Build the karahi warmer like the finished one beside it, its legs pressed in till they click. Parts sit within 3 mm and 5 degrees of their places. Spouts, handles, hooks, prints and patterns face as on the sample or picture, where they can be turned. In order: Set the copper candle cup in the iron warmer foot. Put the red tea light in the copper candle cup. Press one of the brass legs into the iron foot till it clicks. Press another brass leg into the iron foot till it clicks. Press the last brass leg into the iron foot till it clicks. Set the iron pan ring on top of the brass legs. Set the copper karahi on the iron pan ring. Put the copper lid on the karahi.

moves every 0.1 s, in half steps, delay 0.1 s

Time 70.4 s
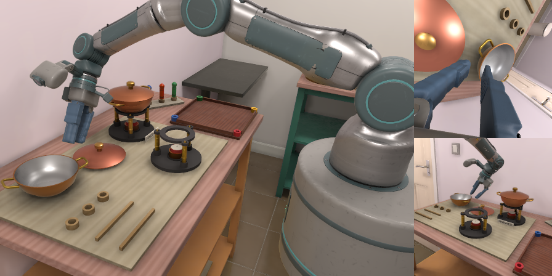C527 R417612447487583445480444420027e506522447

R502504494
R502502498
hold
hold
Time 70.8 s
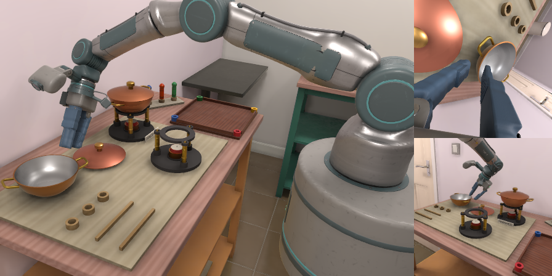C527 R417613445486582445481443420027e506522447

hold
R502502496500500500490
R498510492
R497522484500500498500
R497530478
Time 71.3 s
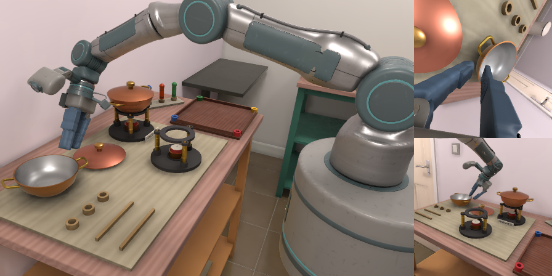C527 R416615445486582445480443420017e506523446

R497536474
R497538474
R497538476
R497536478
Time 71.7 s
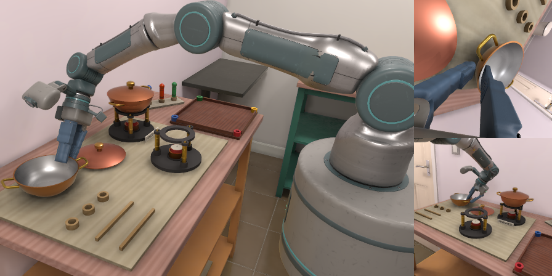C527 R415624439487582445480443420017e503530443

R499526482
R501514488
hold
hold
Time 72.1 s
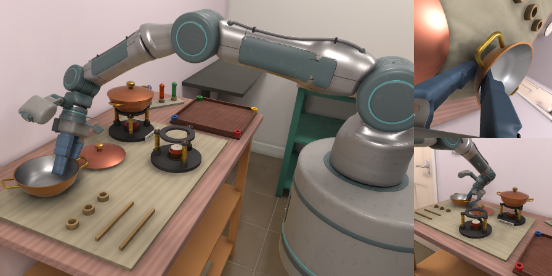C527 R414630436487582445480443420017e502533442

hold
hold
R504496500500500500483
hold
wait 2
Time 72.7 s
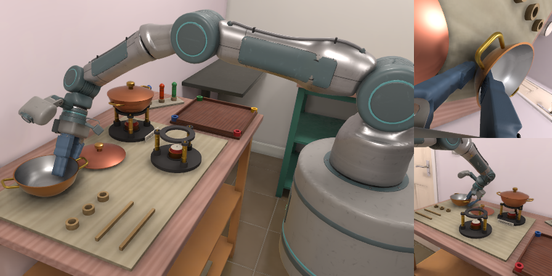C527 R414629436487582445480443420014e502533442

R502494500
hold
R504492500
R504484500
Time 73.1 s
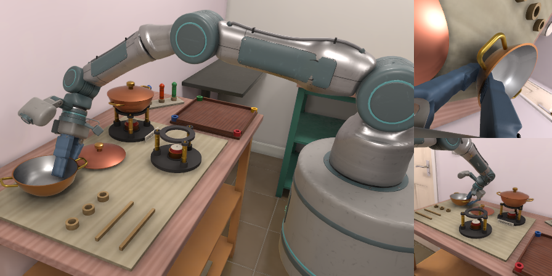C527 R414630436487583446480444420009e502533442

R506472500498498502500
R516454507498492502500
R529438517498488500500
R547434530498484500500
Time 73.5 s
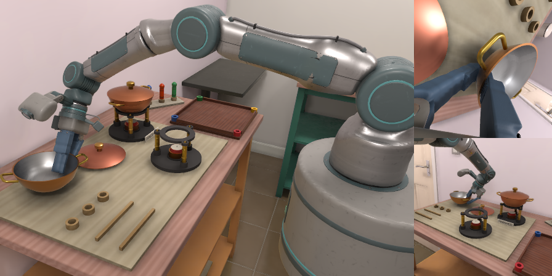C527 R415624436489583445483444419009e504526443

R560442539500482500500
R568450543500478500500
R572456545500476498500
R576462546498476498500
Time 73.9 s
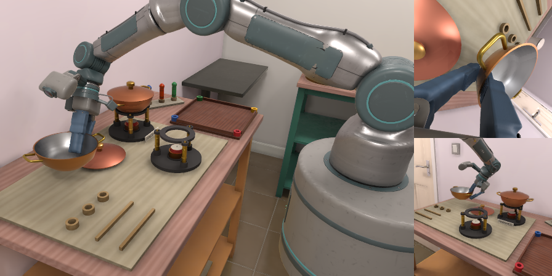C527 R426614444495583445494445417009e507517446

R576466548500476498500
R578468548500476500500
R578470548500476500500
R578472550500476498500
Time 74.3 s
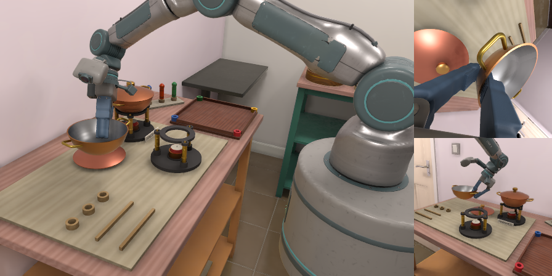C527 R444607455506584446511445417009e515506452

R578474550500476498500
R578478550500474498500
R580480550500476498500
R580480550500476498500
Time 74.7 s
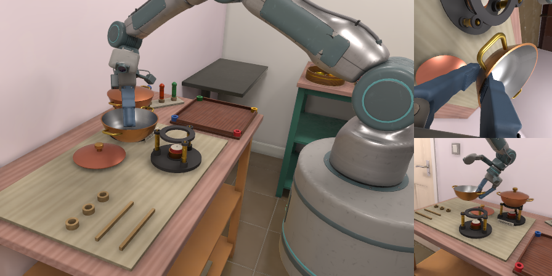C527 R458603464515584448524446419009e519501455

R578482550500478498500
R578486550500480498500
R574492547500480498500
R562502539500484498500
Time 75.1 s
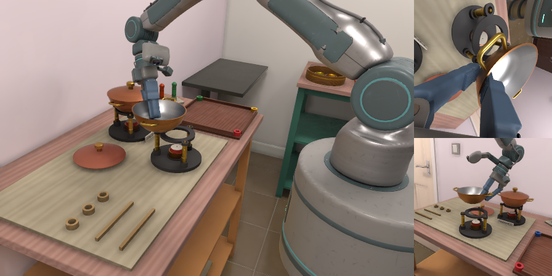C527 R476599477524585453538447424009e527495459

R547510528500488498500
R525514515
R510512504498496500500
R502508498
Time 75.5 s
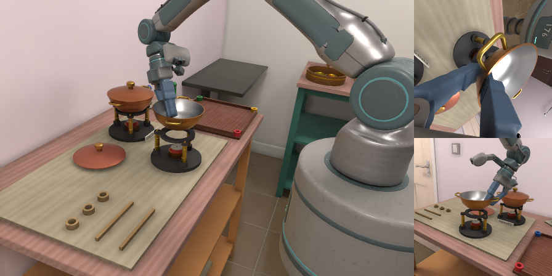C527 R484602482528585455544447427009e528495462

hold
hold
R502496498
R502496498498500498500
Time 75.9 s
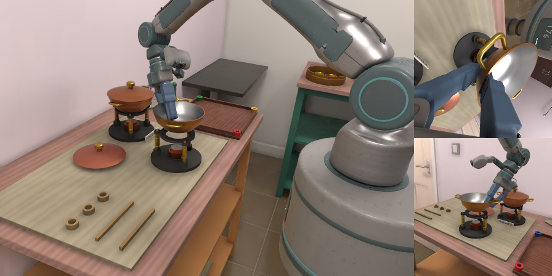C527 R484604482528585455544447428009e528496462

hold
hold
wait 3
R502494496
hold
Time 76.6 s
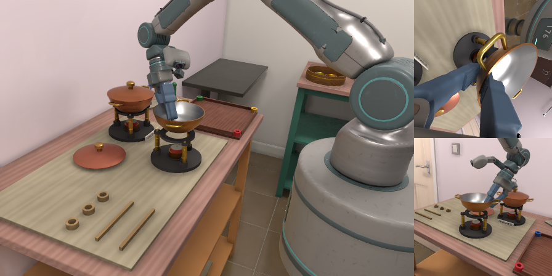C527 R484604482529584455544446428009e528496462

hold
R500496498
hold
R500498498
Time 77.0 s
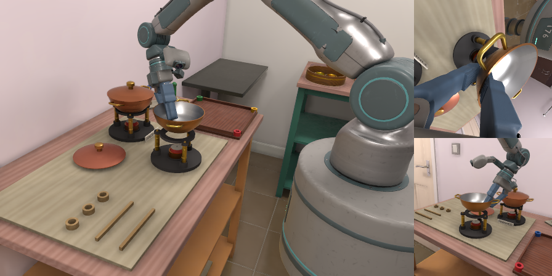C527 R484604482529584455544446428009e528496462

R500504496500502500500
R500510496
R500514498
R500516498
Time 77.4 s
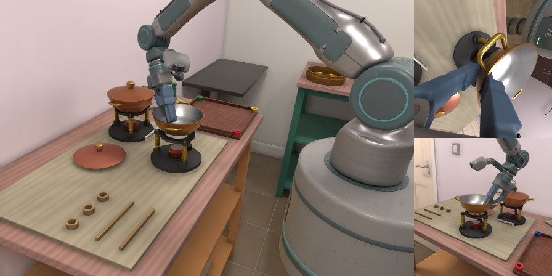C527 R484606481528585455543447427009e527497462

R500514498
R502506498
hold
hold
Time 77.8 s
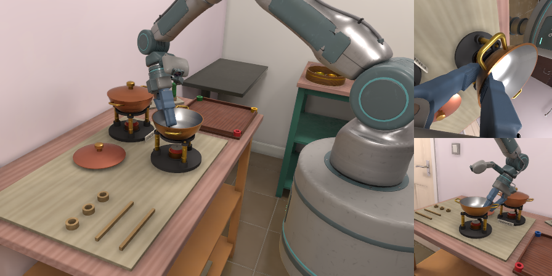C527 R483609481528585455543447427009e526499463

R502500498500500500510
R502500498500500500508
hold
hold
hold
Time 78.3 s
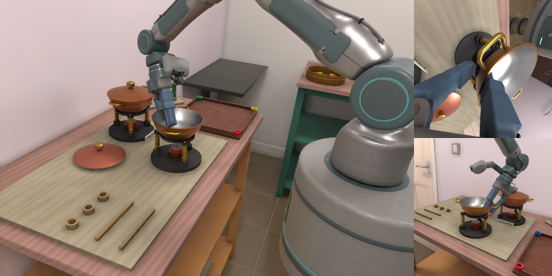C527 R483609481528585454543447428017e526499463

R502500496
R502496496
R500490498
R498480504
R493466514
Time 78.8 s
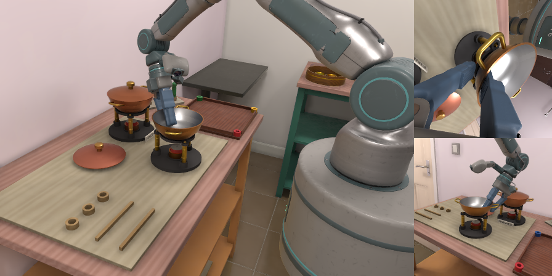C527 R483608481528584454543446428017e526499463

R489454522
R485448525
R485450523
R481458515502502500500
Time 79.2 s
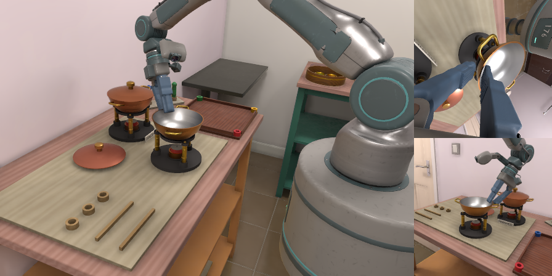C527 R480597487528585454543447427017e527498463

R476470505506506502500
R459482488510508506500
R441492475514512509500
R424504462520516509500
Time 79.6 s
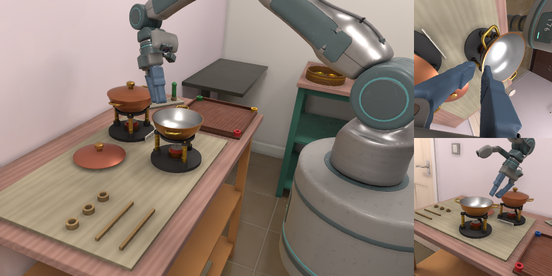C527 R471593486522588459541453422017e526497460

R416512454524520511500
R414518450525520513500
R418522452527520513500
R420530454528522511500
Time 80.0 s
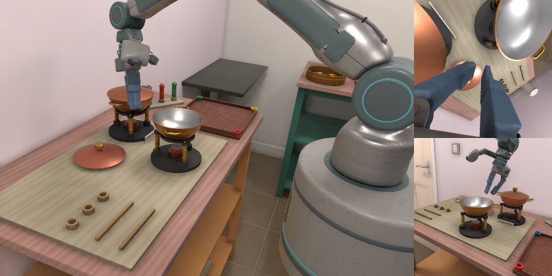C527 R455597477512595471533469411017e522495453

R422534454528522509500
R426542456528520509500
R432550459526518507500
R451554470520516505500
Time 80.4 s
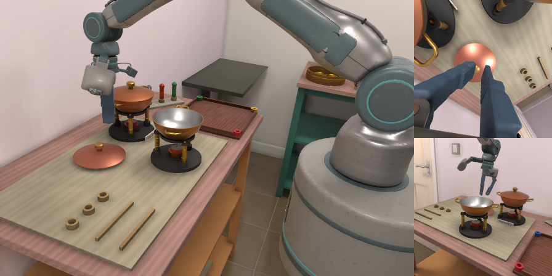C527 R436607467503600492518492402017e513498440

R471552483516512505500
R490538496510506504500
R500522500
R502508502
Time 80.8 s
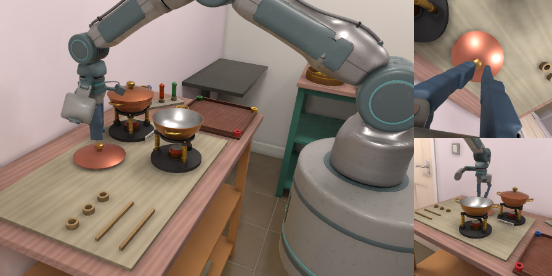C527 R432615464501600500512500401017e510503437

R504502500
R504500500
hold
hold
hold
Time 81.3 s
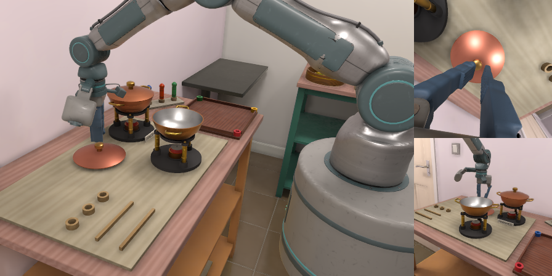C527 R432616464500600500512500401017e509503437

hold
R504496502
hold
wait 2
R502498500500502500525
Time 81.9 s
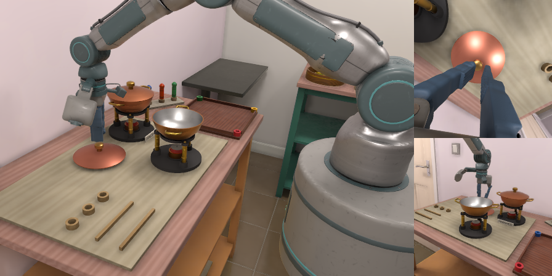C527 R432616465500600500512500401017e510503438

hold
hold
R504496500
R504498500
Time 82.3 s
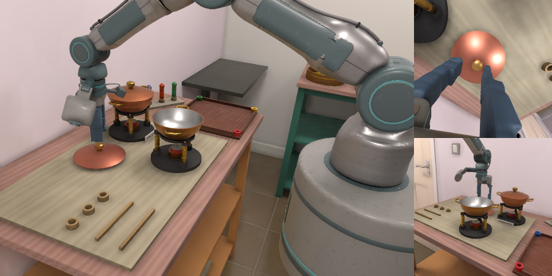C527 R432616465500600500511500401042e510504438

R504504500
R504516498
R504530500
R502540502
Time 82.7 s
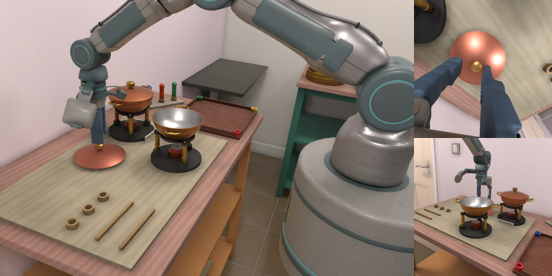C527 R432619465500600500511500401042e509504438

R502534504
R502522502
R504508502502500502500
hold
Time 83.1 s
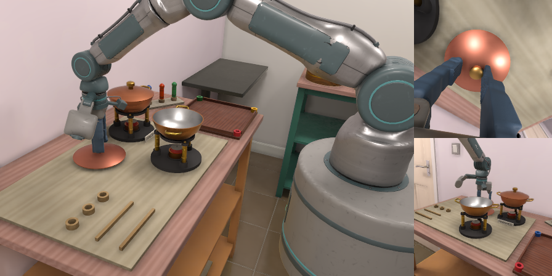C527 R432626465500600500511500401042e507509439

R502496500
hold
R502498500500500500460
R504498500500500500460
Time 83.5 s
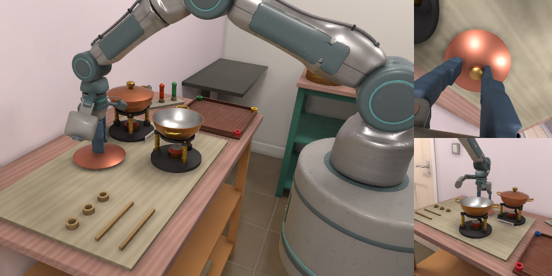C527 R432626465500600501511501401042e507509438

R504496500500500500460
hold
R502496500500500500474
hold
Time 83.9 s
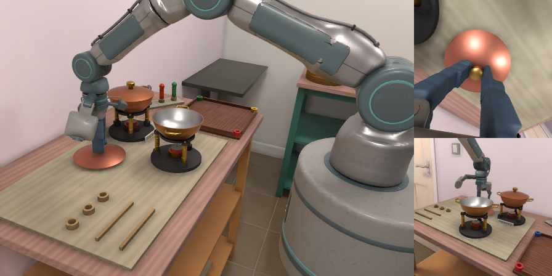C527 R432626465500600501511501401025e507509438

R502494500
R502486500
R504474498
R508452490
R517436477
R530420461
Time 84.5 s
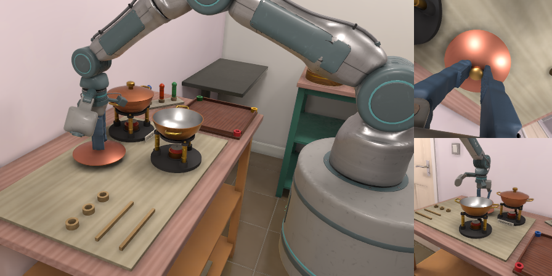C527 R433620464500600501511501401025e510502436

R542416450
R551416444
R559418443
R564418449
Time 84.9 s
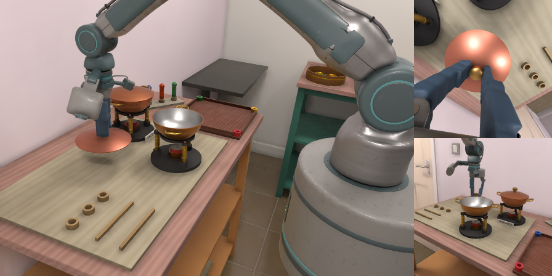C527 R441605454499600501511501401025e517488431

R568420457
R576420469
R579420482
R584424498
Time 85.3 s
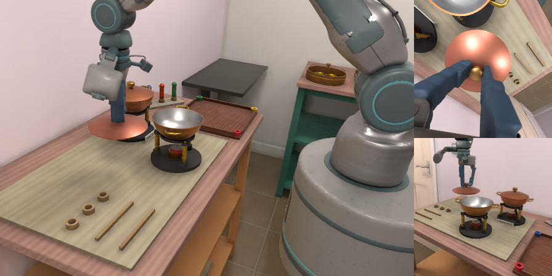C527 R455589445499600501511501401025e531470424

R587428514
R586438536
R583450556
R577474572
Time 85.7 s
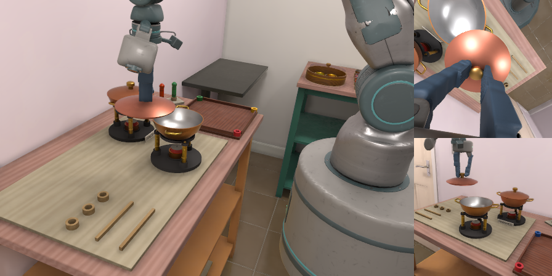C527 R472574447499600501512501401025e548458422

R568496579
R553522575
R539542564
R522556543
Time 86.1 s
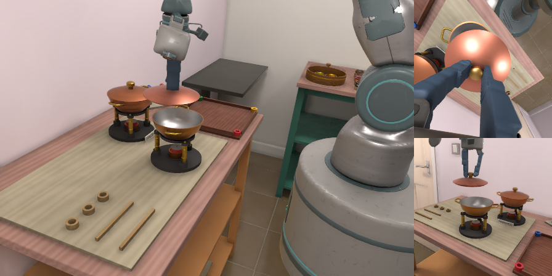C527 R486573463500600500512500401025e556455427

R513560525502500500500
R508546510
R504526502
R502508498
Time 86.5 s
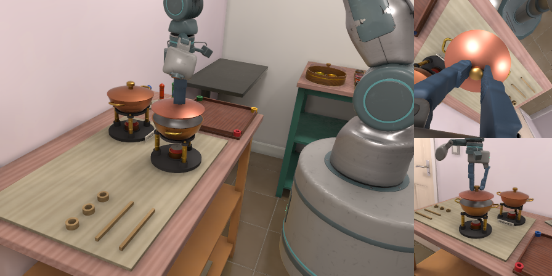C527 R489586469500600500512500401025e551459433

R502502498
hold
hold
hold
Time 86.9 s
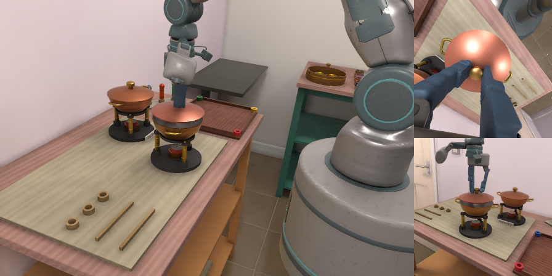C527 R490588469500600501511501401025e551459433

hold
hold
R500496498
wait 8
R504502500
R504506500
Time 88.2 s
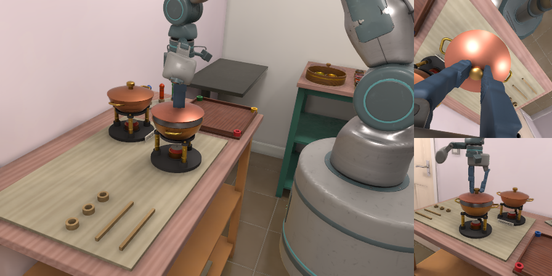C527 R489588469500600501512501401025e550459433

R504512498
R504516498
R502514500
R502508500
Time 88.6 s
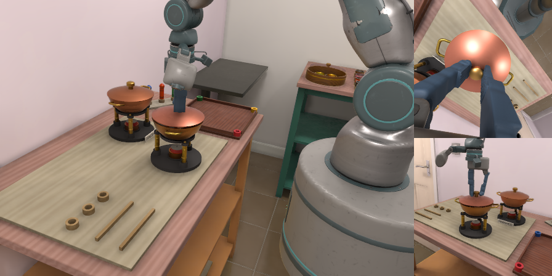C527 R490592469500600501512501401025e549460434

R502502498
R502498498
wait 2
R502500500500500500540
R502500500500500500540
R502500500500500500540
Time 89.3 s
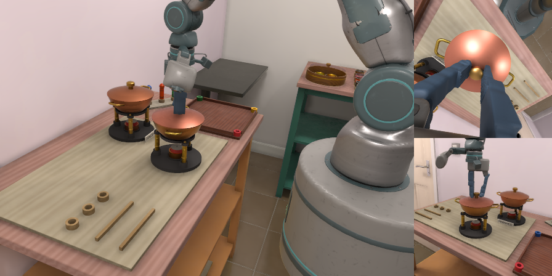C527 R490592469500600501511501401025e548461435

R502500498500500500540
R502498498500500500540
R502498498502500500526
hold
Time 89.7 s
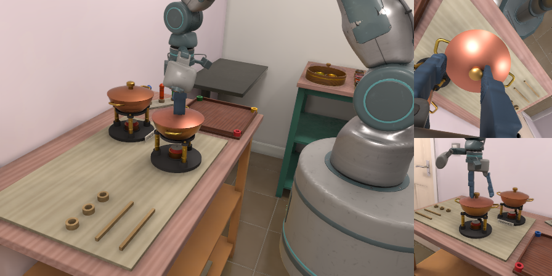C527 R490593469500600500511500401078e548461435

hold
R502492500
R502484498
R502470496
